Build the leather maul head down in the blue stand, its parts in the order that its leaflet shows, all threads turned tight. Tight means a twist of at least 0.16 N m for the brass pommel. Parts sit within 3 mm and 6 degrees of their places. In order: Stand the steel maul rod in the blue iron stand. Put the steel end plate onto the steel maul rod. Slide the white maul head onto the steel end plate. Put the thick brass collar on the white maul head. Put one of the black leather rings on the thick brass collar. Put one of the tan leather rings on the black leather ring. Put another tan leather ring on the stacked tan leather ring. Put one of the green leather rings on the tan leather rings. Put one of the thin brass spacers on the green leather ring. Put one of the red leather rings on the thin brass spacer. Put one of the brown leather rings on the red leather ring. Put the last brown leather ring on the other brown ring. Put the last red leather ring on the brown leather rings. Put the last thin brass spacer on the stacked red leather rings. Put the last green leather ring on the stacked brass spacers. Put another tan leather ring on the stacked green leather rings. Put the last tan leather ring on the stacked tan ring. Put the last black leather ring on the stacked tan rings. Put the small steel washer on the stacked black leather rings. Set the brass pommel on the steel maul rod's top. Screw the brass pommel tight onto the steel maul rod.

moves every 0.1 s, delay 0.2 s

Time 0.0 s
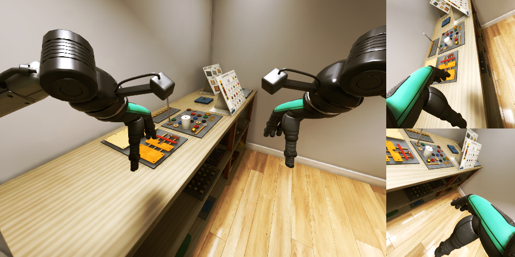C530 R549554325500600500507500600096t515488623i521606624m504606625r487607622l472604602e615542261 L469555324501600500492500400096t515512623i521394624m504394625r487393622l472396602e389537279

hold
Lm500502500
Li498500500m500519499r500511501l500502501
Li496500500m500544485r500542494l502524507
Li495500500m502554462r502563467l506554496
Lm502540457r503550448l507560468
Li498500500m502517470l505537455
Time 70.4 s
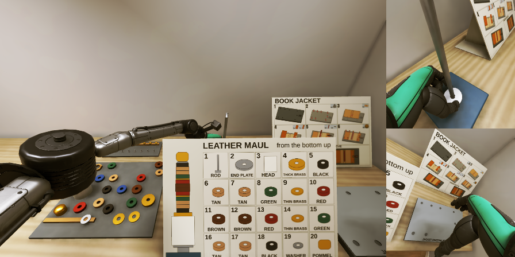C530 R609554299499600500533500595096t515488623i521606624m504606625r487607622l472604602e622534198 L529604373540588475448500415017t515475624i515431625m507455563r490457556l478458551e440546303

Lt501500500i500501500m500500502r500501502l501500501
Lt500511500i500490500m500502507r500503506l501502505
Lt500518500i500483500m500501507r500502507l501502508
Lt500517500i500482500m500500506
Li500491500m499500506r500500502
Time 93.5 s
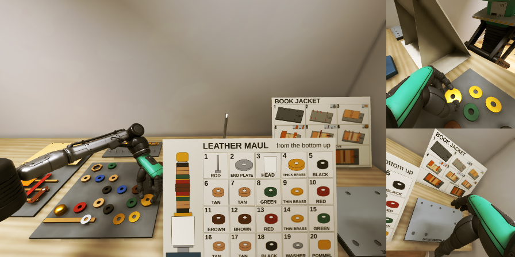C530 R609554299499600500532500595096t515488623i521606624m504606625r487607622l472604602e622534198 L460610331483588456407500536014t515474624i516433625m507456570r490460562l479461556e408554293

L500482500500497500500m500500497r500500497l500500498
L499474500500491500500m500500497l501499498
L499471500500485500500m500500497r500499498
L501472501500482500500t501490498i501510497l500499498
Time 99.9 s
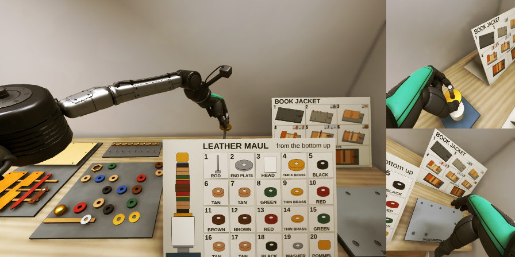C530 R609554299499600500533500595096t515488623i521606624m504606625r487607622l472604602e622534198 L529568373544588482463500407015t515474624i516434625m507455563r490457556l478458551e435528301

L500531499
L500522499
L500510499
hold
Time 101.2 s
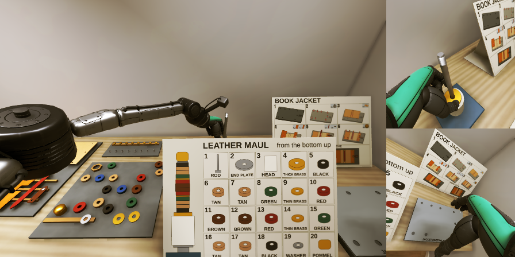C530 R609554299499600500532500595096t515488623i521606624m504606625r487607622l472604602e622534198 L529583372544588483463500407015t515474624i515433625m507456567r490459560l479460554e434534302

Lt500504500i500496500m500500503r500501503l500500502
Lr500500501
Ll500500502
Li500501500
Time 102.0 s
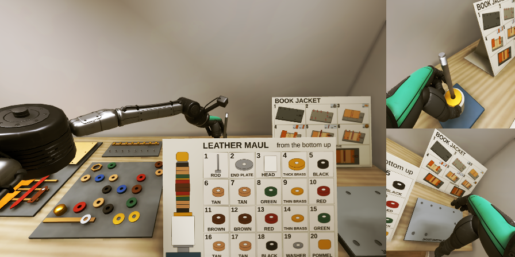C530 R609554299499600500532500595096t515488623i521606624m504606625r487607622l472604602e622534198 L528583373544588483463500407033t515486624i515420625m507456574r490460566l478461559e434534302

L452496498502506502500e464501492
L447502490502509503500e458503488
L447506484503511504500e457505485
L447510480503512504500e458508483
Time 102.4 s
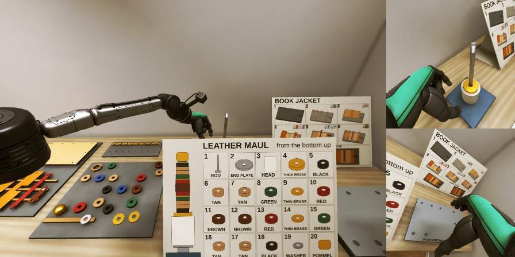C530 R609554299499600500532500595096t515488623i521606624m504606625r487607622l472604602e622534198 L508580373540590482456501410033t515486624i515420625m507456574r490460566l478461559e419535298

L448509480503512504500e461507480
L448509480503512504500e464509479
L448509480503512504500e467508478
L447511480502512504500e470508477
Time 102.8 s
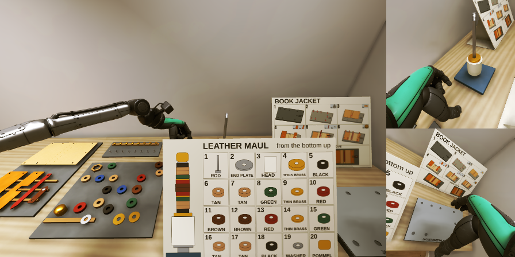C530 R609554300499600500532500595096t515488623i521606624m504606625r487607622l472604602e622534198 L485585365532593481442503419033t515486624i515420625m507456574r490460566l478461559e401538290

L447508481503513504500
L447509481503513504500
L448510481503512504500
L448511481502510504500
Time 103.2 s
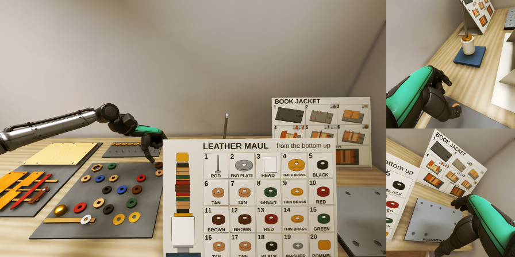C530 R609554299499600500533500595096t515488623i521606624m504606625r487607622l472604602e622534198 L465588358524595481430504429033t515486624i515420625m507456574r490460566l478461559e391540282

L448512480502509504500
L448513480502510504500e484500477
L449516481502511504500
L453519483503510503500
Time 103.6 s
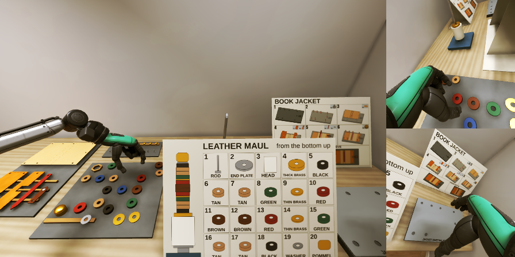C530 R609554299499600500532500595096t515488623i521606624m504606625r487607622l472604602e622534198 L440594349514597483419502442033t515486624i515420625m507456574r490460566l478461559e380543268

L459524485502509503500
L470524489
L481521493500502501500
L491512496
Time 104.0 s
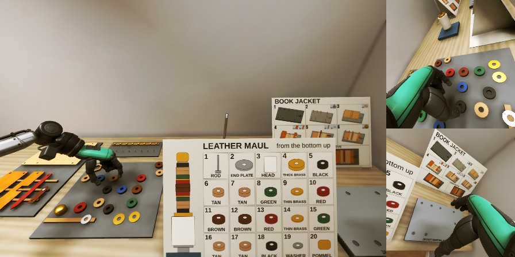C530 R609554299499600500533500595096t515488623i521606624m504606625r487607622l472604602e622534198 L423602344509598485412501452033t515486624i515420625m507456574r490460566l478461559e377544262

L497504499
hold
hold
hold
hold
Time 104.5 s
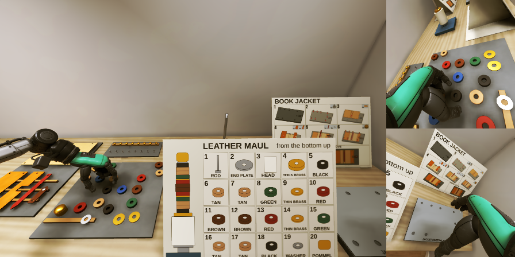C530 R609554299499600500532500595096t515488623i521606624m504606625r487607622l472604602e622534198 L420607342509598485412500452033t515486624i515420625m507456574r490460566l478461559e376546261

hold
L501500500
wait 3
L500500500t500495500i500505500
L501501501
L501503501i500505500
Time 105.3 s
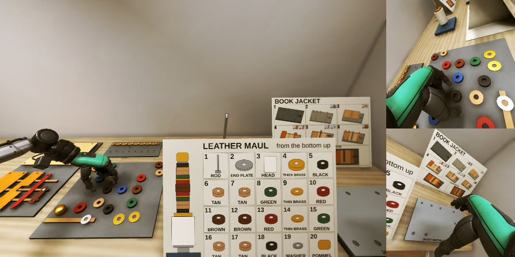C530 R609554299499600500532500595096t515488623i521606624m504606625r487607622l472604602e622534198 L420607342509598485412500452033t515486624i515421625m507456574r490460566l478461559e376546261

L500505500t500496500i500503500
L500505499t500495500i500505500
L500505500t500499500i500501500
L500505500t500497500i500504500
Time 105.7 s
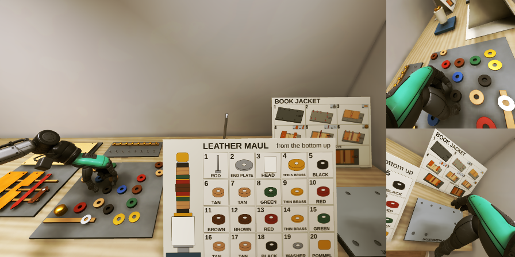C530 R609554299499600500532500595096t515488623i521606624m504606625r487607622l472604602e622534198 L420609343509598484412500452023t515479624i515427625m507456574r490460566l478461559e376546261

L500505500t500501500i500499500
L500504500
L500503500
L500503500
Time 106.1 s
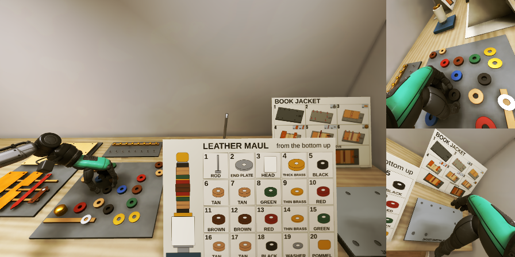C530 R609554299499600500532500595096t515488623i521606624m504606625r487607622l472604602e622534198 L420611343509598484412500452022t515479624i515428625m507456574r490460566l478461559e377547262

L500503499
L500500500
hold
hold
hold
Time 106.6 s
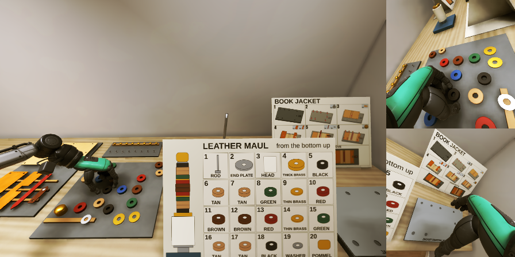C530 R609554299499600500533500595096t515488623i521606624m504606625r487607622l472604602e622534198 L420611343508598485412500452023t515480624i515428625m507456574r490460566l478461559e377547262

Li500499501
hold
Lt500498500i500501500
L500500499t500495500i500506500
hold
Lt500496500i500506500
Lt500497500i500507499
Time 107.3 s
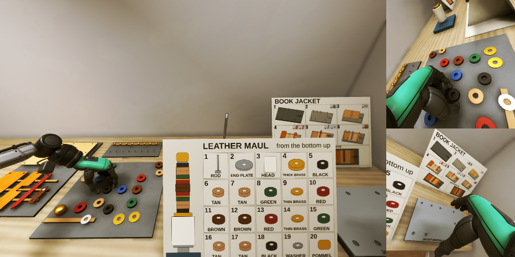C530 R609554299499600500533500595096t515488623i521606624m504606625r487607622l472604602e622534198 L420611343509598485412500452020t515478624i515429626m507456574r490460566l478461559e377547262

Lt500499500i500504499
Lt500495499i501507498m500500499r500500499l501500499
Lt500491498i501509498m500500497r500500497l501500497
L500499500t500492498i501507498
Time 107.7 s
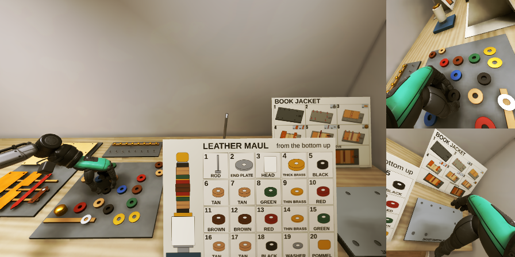C530 R609554299499600500533500595096t515488623i521606624m504606625r487607622l472604602e622534198 L420611343509598485412500452016t515476624i515434626m507456574r490460566l478461559e377547262

L500494500t500495499i500504499m500500497r500500497l501500497
L500487500m500500497r500500497l500499498
L500478500500498500500m500500497r500499498
L501470501500495500500t500496499
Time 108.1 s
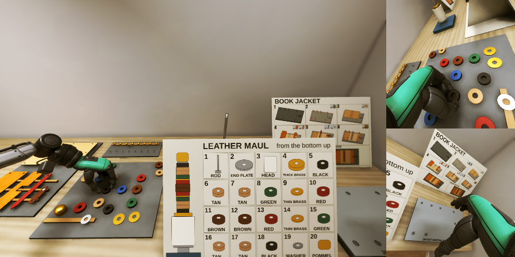C530 R609554299499600500533500595096t515488623i521606624m504606625r487607622l472604602e622534198 L420610343508598484412500452015t515475624i515434625m507456570r490460562l479461556e376546261

L509462503500491500500
L519457506500488500500
L531459510500488500500
L540464513500490500500
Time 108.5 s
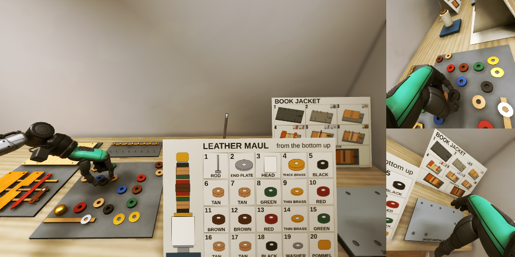C530 R609554299500600500533500595096t515488623i521606624m504606625r487607622l472604602e622534198 L423596343510598485417500444015t515475624i515434625m507456568r490459561l479460555e375543259

L547469515500492500500e510490520
L548471515500493500500
L549473515500492500500
L549474515500491500500
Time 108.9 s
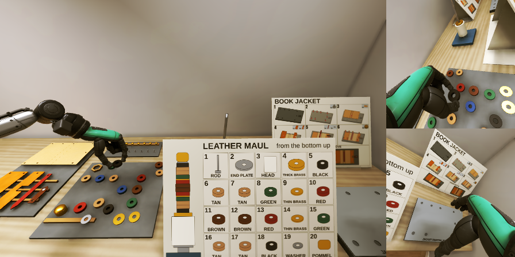C530 R609554300500600500532500595096t515488623i521606624m504606625r487607622l472604602e622534198 L440581349512598487426500433015t515475624i515434625m507456568r490459561l479460555e379540267

L549474515501491500500
L549474515501490500500e523485526
L549474515500490500500e527483527
L549474515500491500500e531482527
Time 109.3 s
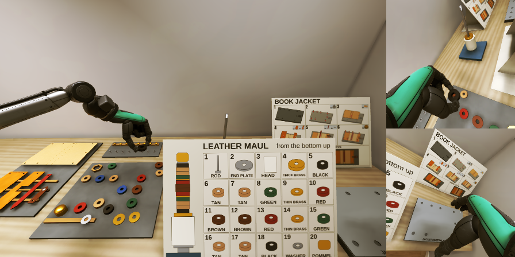C530 R609554300500600500533500595096t515488623i521606624m504606625r487607622l472604602e622534198 L461570355513598488435500424015t515475624i515434625m507456568r490459561l479460555e388535279

L549475515500492500500t500494499i501505499e534482525
L549473516501492500500
L549474515501493500500
L550476514501493500500t500494499i501506499m500500499r499499499
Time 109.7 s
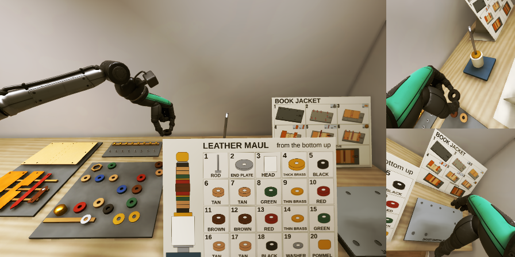C529 R609554300500600500533500595096t515488623i521606624m504606625r487607622l472604602e622534198 L482560361514598489445499417015t515475624i515434625m507456568r490459561l479460555e403527290

L550477515501492500500t500493499i501507499r499499498l500500499
Re500501500 L550478516501491500500t500492498i501508498m500500498l500499498e551482513
L548483515501491500500t501491498i501509498m500500497r500499497e553483509
L546489514501492500500l500499498
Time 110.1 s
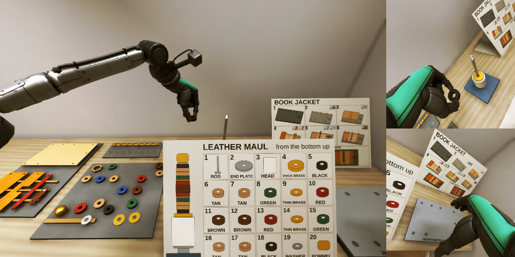C529 R609555300500600500533500595096t515488623i521606624m504606625r487607622l472604602e622534198 L503550368515598491455499411015t515475624i515434626m507456567r490458559l478460554e424521298

L536498511501495499500m500499498r500499498
L525505508501498499500m500499498
L512507504
L504503501
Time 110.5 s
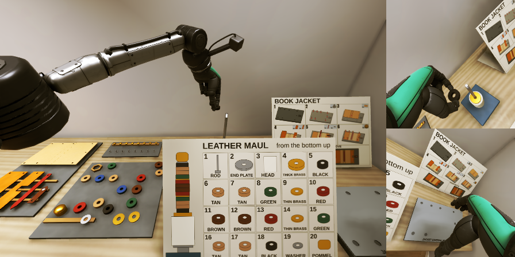C530 R609554299499600500533500595096t515488623i521606624m504606625r487607622l472604602e622534198 L520545372516598493463499407014t515474624i515434626m507456564r490458557l478458552e439518299

hold
hold
hold
L502500500
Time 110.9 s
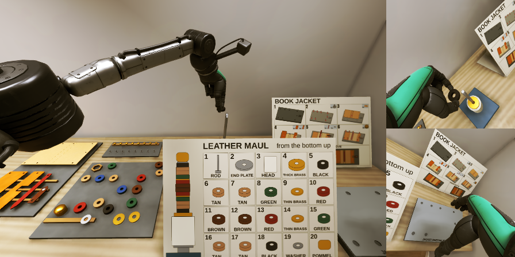C530 R609554299499600500532500595096t515488623i521606624m504606625r487607622l472604602e622534198 L523547374516598494463500407015t515474624i515434626m507455563r490457557l478458552e443519299

L504501499
L505501499
L505501499
L505501499
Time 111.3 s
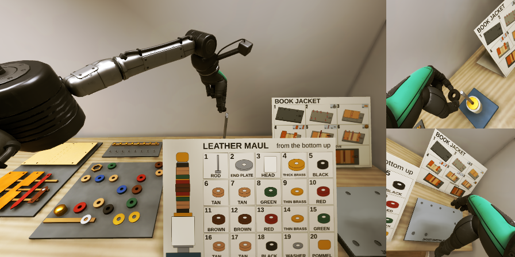C530 R609554299499600500532500595096t515488623i521606624m504606625r487607622l472604602e622534198 L525548373516598494463500407015t515474624i515434626m507455563r490457557l478458552e444519299

L505501499
L505500498
L505500498
L505501498
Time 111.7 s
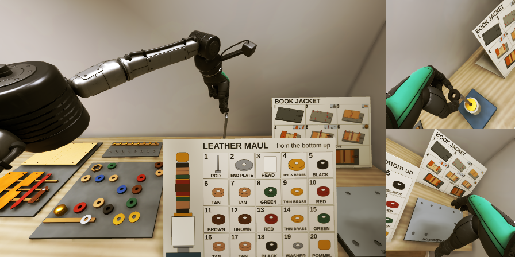C530 R609554299499600500533500595096t515488623i521606624m504606625r487607622l472604602e622534198 L527548373516598494463500407015t515474624i515434626m507455563r490457557l478458552e446519299

L504501499
L503501500
L501502500
L500503500
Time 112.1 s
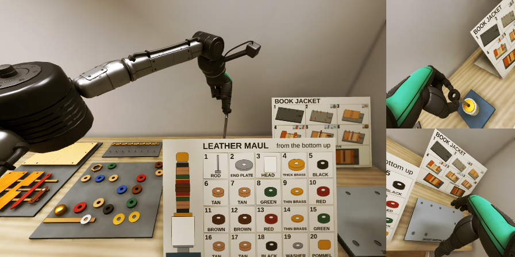C530 R609554299499600500533500595096t515488623i521606624m504606625r487607622l472604602e622534198 L529549372516598494463500407015t515474624i515434626m507455563r490457557l478458552e447519299

L499504500
L499505500
L500506499
L500506499
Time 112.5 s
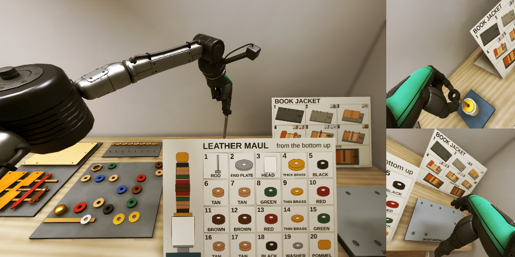C530 R609554299499600500532500595096t515488623i521606624m504606625r487607622l472604602e622534198 L528550373516598494463500407015t515474624i515434626m507455563r490457557l478458552e447520300

L500505500
L500503500
hold
hold
